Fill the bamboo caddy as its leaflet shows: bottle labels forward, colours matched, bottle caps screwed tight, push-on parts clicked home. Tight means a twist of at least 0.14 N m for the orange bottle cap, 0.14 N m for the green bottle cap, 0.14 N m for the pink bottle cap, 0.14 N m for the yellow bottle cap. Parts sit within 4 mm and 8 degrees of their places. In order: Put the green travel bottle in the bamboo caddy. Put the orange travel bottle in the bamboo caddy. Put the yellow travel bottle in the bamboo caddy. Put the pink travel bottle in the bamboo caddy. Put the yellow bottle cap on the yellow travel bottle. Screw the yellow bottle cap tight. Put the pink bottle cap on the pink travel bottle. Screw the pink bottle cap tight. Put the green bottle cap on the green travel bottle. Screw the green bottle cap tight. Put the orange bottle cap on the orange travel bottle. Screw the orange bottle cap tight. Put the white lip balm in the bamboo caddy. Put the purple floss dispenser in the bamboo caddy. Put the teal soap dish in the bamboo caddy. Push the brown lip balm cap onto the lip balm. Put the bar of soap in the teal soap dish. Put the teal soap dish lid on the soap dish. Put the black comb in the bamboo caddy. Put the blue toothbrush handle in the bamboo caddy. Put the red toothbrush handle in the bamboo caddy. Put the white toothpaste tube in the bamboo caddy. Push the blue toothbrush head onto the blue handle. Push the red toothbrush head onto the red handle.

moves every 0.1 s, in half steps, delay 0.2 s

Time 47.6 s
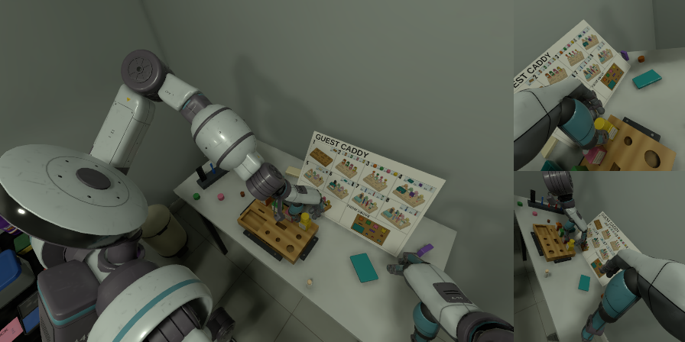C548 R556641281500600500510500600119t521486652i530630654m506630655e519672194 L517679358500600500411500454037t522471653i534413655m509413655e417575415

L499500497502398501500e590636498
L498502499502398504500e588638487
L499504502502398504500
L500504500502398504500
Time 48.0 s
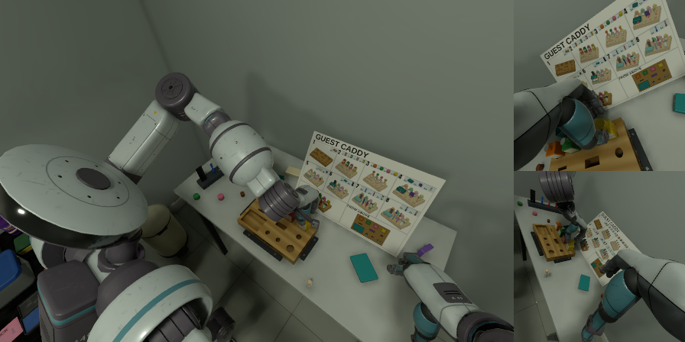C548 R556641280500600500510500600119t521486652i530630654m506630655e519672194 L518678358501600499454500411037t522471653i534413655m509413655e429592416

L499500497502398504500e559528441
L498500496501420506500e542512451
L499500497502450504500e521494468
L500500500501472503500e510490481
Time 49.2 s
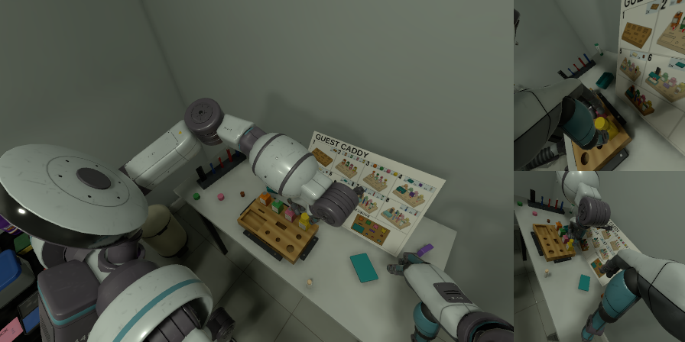C548 R557641281500600500510500600119t521486652i530630654m506630655e519672194 L517679358500600500564500423037t522471653i534413655m509413655e447599398

L500494500500460500500e496376380
L502494501500470500500e499428415
hold
hold
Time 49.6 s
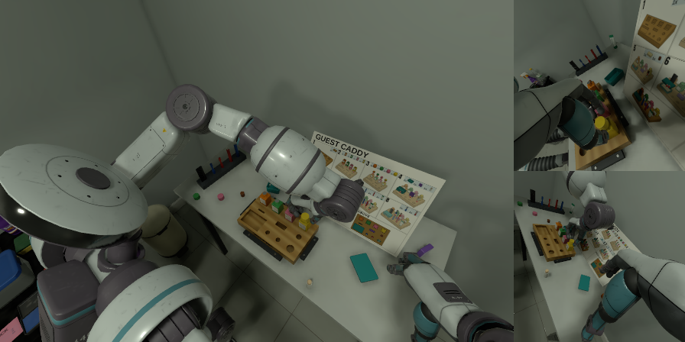C548 R556641280500600500510500600119t521486652i530630654m506630655e519672194 L517678358500600501580501439037t522471653i534413655m509413655e447576377

hold
L499506502t500498500i500502500m500502500
L499510502t500494500i500506500m500505500e499500497
L498512503t500491500i500509500m500508500e501498496
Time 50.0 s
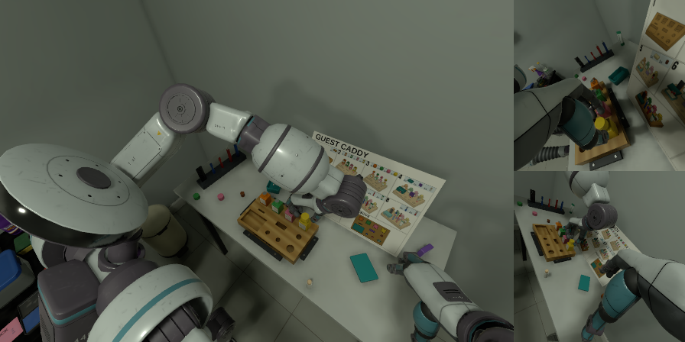C548 R557641281500600500510500600119t521486652i530630654m506630655e519672194 L518678358500600500581500441037t522471653i534413655m509413655e446576377

L499508502t500490500i500506500
L499504502t499496500i500506500m500505500
L499502502500502500500t500499499i499502499m500501499
L500502500500520500500t500494497i499504498m500504498e494508523
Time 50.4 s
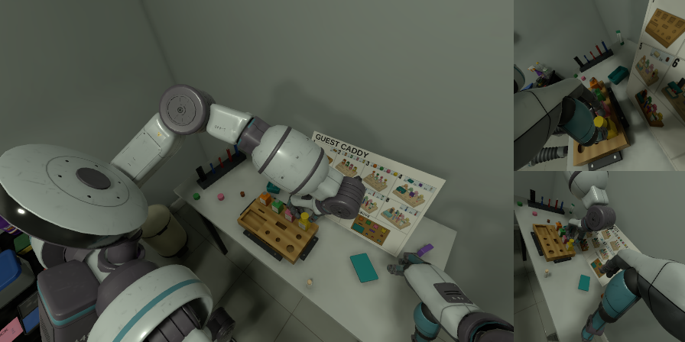C548 R557641281500600500510500600119t521486652i530630654m506630655e519672194 L517680359500600500581501441021t522462654i534421655m509420655e447576377

L500502500500542500500t501487496i499505498m500505497e491524549
L500502500500570500500t501486496i499507498m500506498e484546585
L499502502500590500500e478572613
L498502499499600497500e474596627
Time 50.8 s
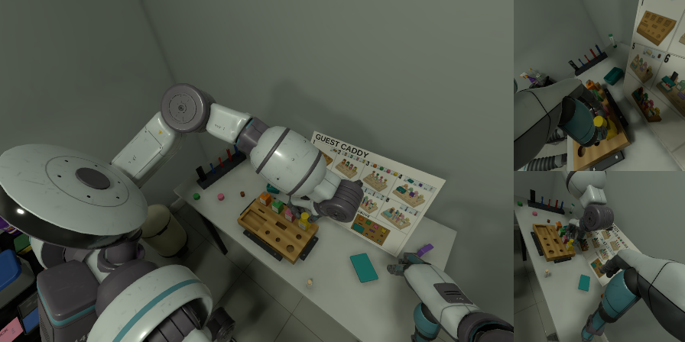C548 R557641280500600500510500600119t521486652i530630654m506630655e519672194 L517681359499600500568501426019t522462652i534423654m509422654e445581386

L498502499499602497500e469616626
L500502500499602497500e460618618
L499502502501602498500e449574596
L499502502501604498500
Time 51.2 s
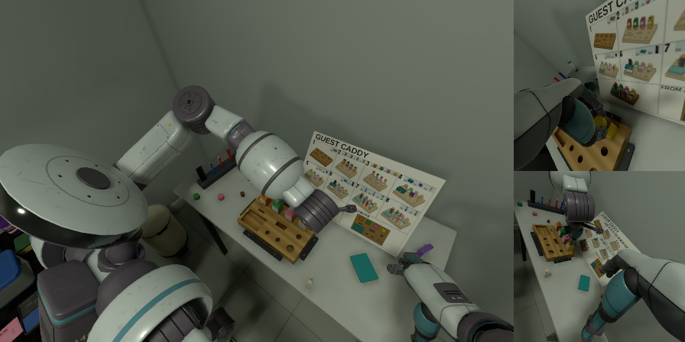C548 R556641281500600501510500600119t521486652i530630654m506630655e519672194 L517681358499600500504500400018t522461652i534423654m509422654e439602410

L498502499499604497500e425502573
L497502501498604499500
L496502502498604499500e414518575
L498502503498604499500
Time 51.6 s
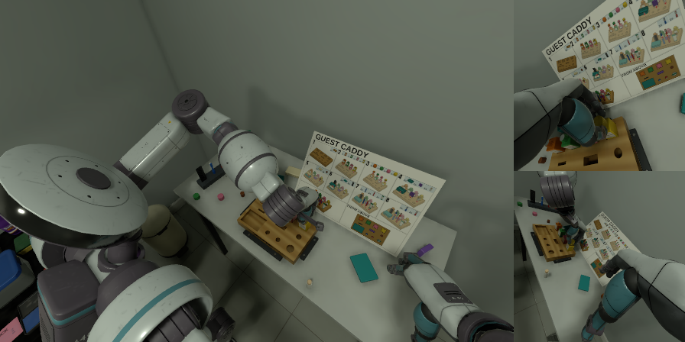C548 R556641280500600501510499600119t521486652i530630654m506630655e519672194 L517681358499600501437500423018t522461652i534423654m509422654e425605425

L499502502497602498500e419534564
L499502502496594499500
L498500503496586499500e445530540
L501502503496580499500
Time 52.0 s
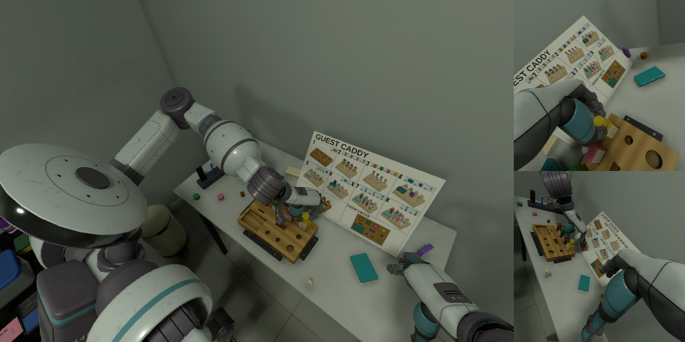C548 R556641281500600500510500600119t521486652i530630654m506630655e519672194 L517681358499600502401500484018t522461652i534423654m509422654e411611437

L501500503497574501500
L501500503497572501500
L502502501497572501500
L502500501497570501500e509560504
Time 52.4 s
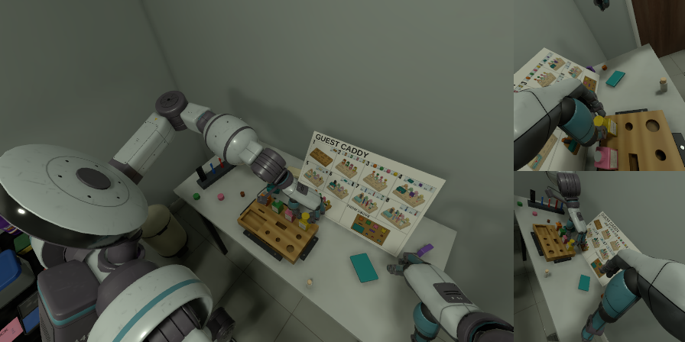C548 R556641281500600500510500600119t521486652i530630654m506630655e519672194 L517682358500600502408499538018t522461652i534423654m509422654e405618442

L502500501497570501500
L502502501499576502500
L502502501501584503500e555560472
L502500501501590503500
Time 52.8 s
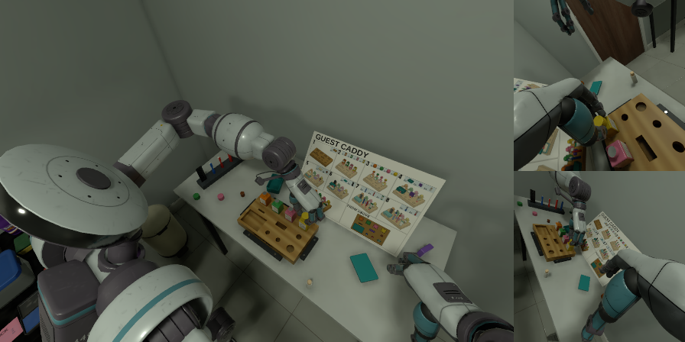C548 R556641281500600500510500600119t521486652i530630654m506630655e519672194 L517682359501600501437500578018t522461652i534423654m509422654e409631441

L501500498501596503500e580534448
L501502498501602503500e583508440
L501500498501604503500e590488430
L502500497503604502500
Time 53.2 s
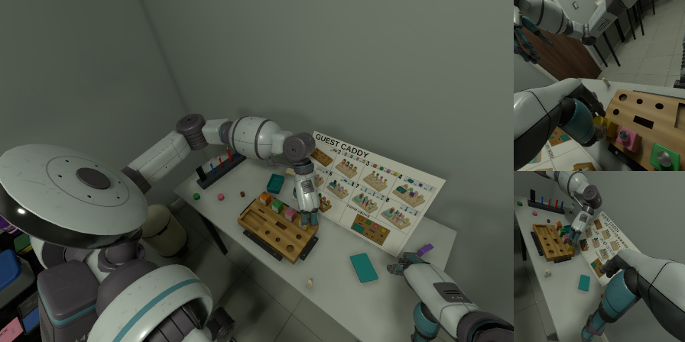C548 R556641281500600500510500600119t521486652i530630654m506630655e519672194 L517682359501600500497500600018t522461652i534423654m509422654e423639432

L502502497503604502500e586454421
L502500497503596502500e570418427
L501498498503578502500e551432441
L501498498503554502500
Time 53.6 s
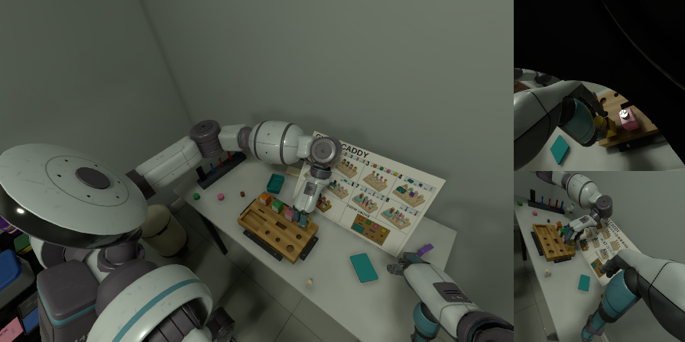C548 R557641281500600500510500600119t521486652i530630654m506630655e519672194 L517682359501600499564500577018t522461652i534423654m509422654e438631419

L500500500503526502500
hold
Lt499491498i499504499m499504499
Lt499492498
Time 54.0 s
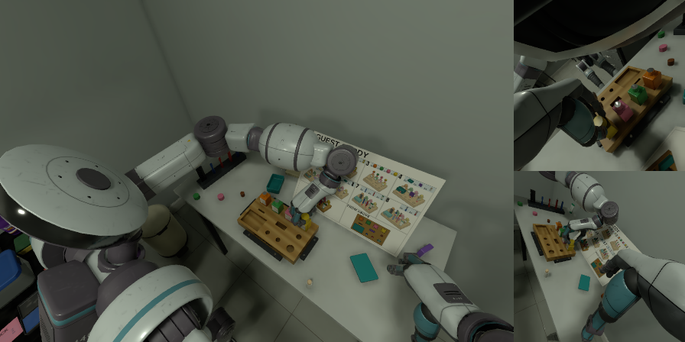C548 R557641281500600500510500600119t521486652i530630654m506630655e519672194 L517681359500600499585501553018t522461652i534423654m509422654e443628413

Lt500495499i500502499m500502499
L502498501t500499500i500501500m501501500
Lt501500500i500499500m501500500
L500498500t500500499m500499500
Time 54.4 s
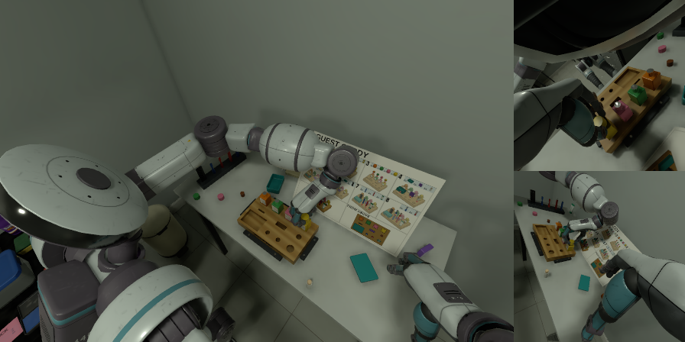C548 R556641281500600500510500600119t521486652i530630654m506630655e519672194 L517681359500600500585500553020t522462653i534423654m509422654e443628413

Lt500500499i500499500
L500498500t500501500i500499500m500498500
L500496500500494500500t500504500i500496500m500496500
L500492500500474500500t499507501i500493500m500493500e485490516
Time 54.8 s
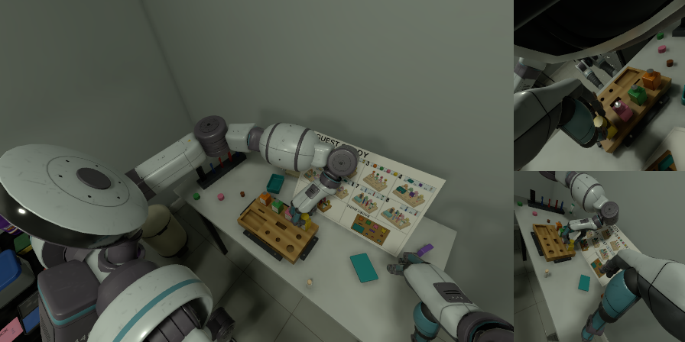C548 R556641281500600500510500600119t521486652i530630654m506630655e519672194 L517681359500600500585500553023t522464652i534421655m509420654e443627413

L499490502500450500500t499505500m500495500e471494533
L499492502500424500500e446496556
L499498502498406499500t500501500e432502570
L499498502498398499500e419494576
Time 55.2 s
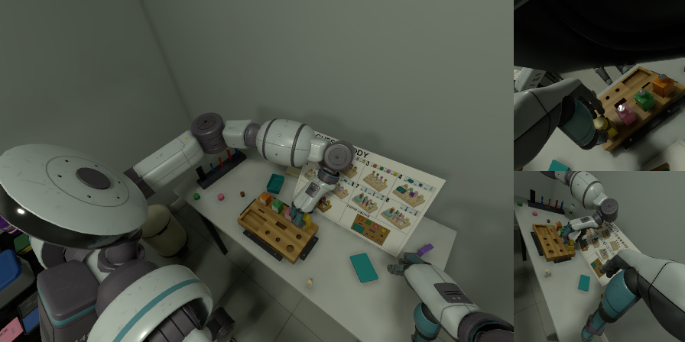C548 R557641281500600500510500600119t521486652i530630654m506630655e519672194 L517680358500600501570500571035t521470653i534414655m509414654e440626416

L497500501497396498500e409486576
L497498501497396498500e406472570
L497498501497398498500e409452557
L498498499497402498500
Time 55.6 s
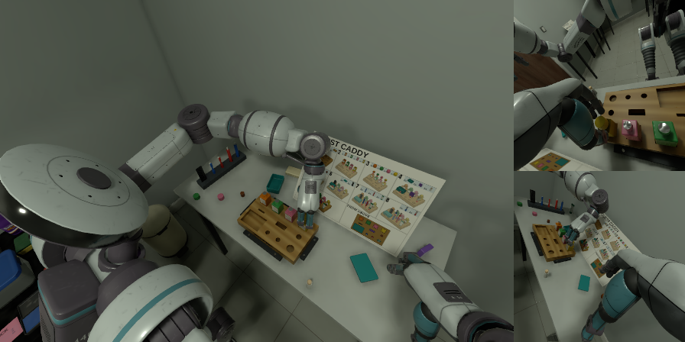C548 R557641281500600500510500600119t521486652i530630654m506630655e519672194 L517680359499600502506498600036t521470653i534414655m509414654e426624429

L499500497498408496500e430410523
L499500497498418496500
L499498497498428496500e464382481
L498500499497434498500
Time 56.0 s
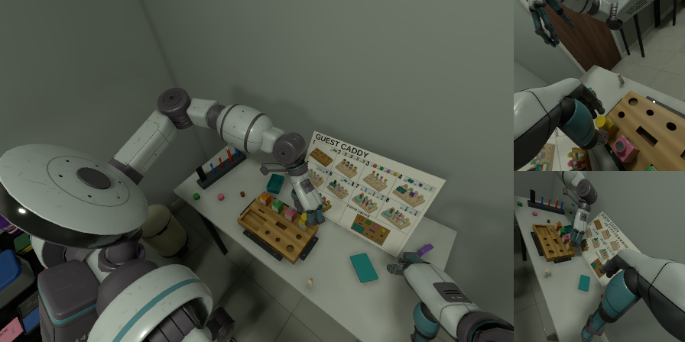C548 R556641281500600500510500600119t521486652i530630654m506630655e519672194 L517680359499600502437498578036t521470653i534414655m509414654e409605437

L498498499499440497500e488364442
L498500499499446497500
L498500496501452498500e505392427
L498502499500452500500e505432448
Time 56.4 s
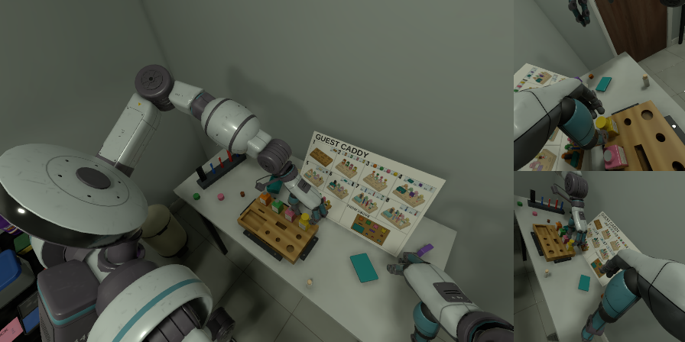C548 R556641281500600500510500600119t521486652i530630654m506630655e519672194 L517680359499600500410499544036t521470653i534414655m509414654e406579426

L498502499500448500500e507476478
L499500502501444498500e508516506
L500500500501442498500e514544522
L502500501501436498500e526558522
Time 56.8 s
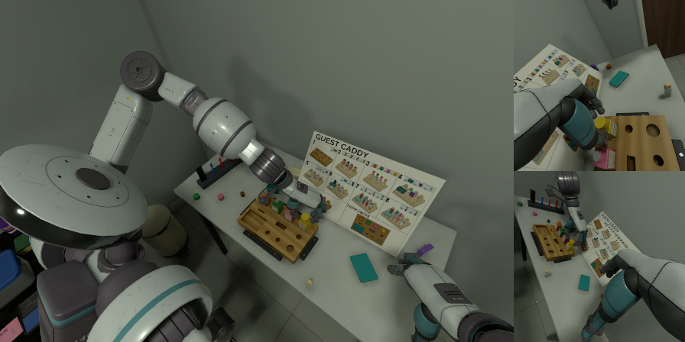C548 R556641281500600500510500600119t521486652i530630654m506630655e519672194 L517680358499600500400499509036t521470653i534414655m509414654e408573421

L503500499502424501500
L501500498502412501500
L502498494504406501500e571488437
L501500496504404501500e580540459
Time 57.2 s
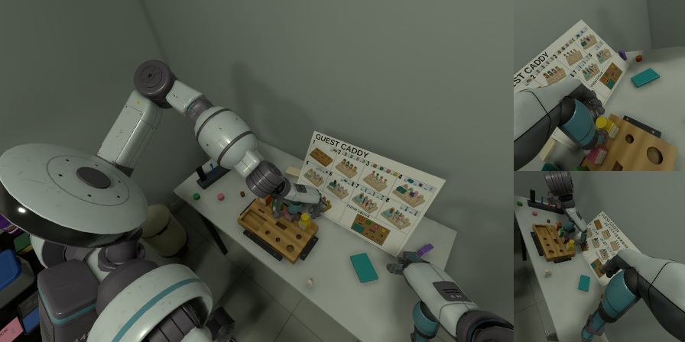C548 R556641281500600500510500600119t521486652i530630654m506630655e519672194 L517680359500600499409499458036t521470653i534414655m509414654e415579420

L501502498503402502500e585592484
L501504503501402503500e588628491
L501502503501402503500e584630481
L500502500502402504500
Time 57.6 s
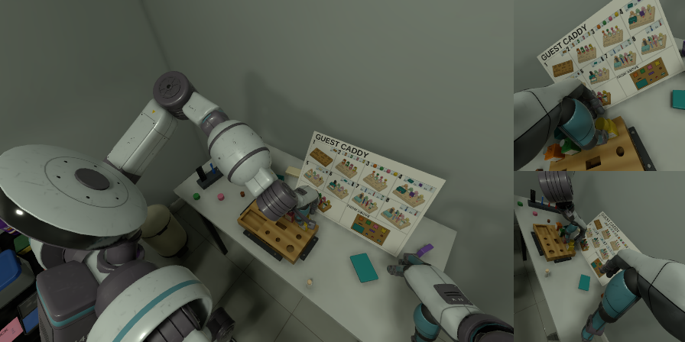C548 R556641281500600500510500600119t521486652i530630654m506630655e519672194 L517679359501600499457499410036t521470653i534414655m509414654e430594416

L499500497502400504500e564538444
L499500497502400504500e554514440
L499498497502424504500
L500500500502454504500e524506471
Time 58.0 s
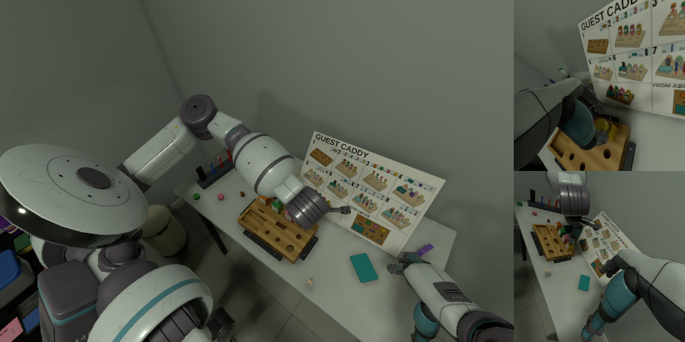C548 R557641281500600500510500600119t521486652i530630654m506630655e519672194 L517679359502600499517499401036t521470653i534414655m509414654e440605411

L500500500501474503500e512496482
L498500499499478502500e507490486
L498500499499480502500
L500500500500480500500e506490487
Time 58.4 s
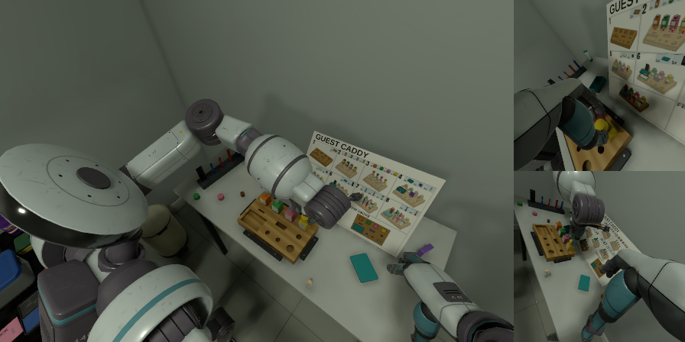C548 R556641281500600500510500600119t521486652i530630654m506630655e519672194 L517679359501600500550500413036t521470653i534414655m509414654e446606404

L502500501500480500500e504484486
L501500498500478500500e503472481
L498502496501480503500e503432456
L499500497499476502500e499382422
